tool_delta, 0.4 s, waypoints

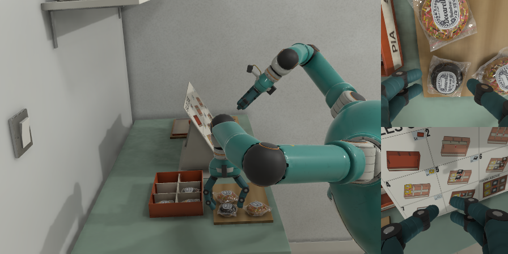R 159 441 1632, -67 71 23, 34 1 94, 15, tips 0 -16 145, 12 16 147, -12 15 147. L 66 625 1229, 0 100 1, 99 0 -11, 61, tips 0 39 145, 12 -38 147, -12 -39 146. Base. Camera 671, -2 30 95, 100 6 0

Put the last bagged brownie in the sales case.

R500499500500500500501t500500500i500500500m500500500 L500500517500500500499t500498500i500502500m500502500
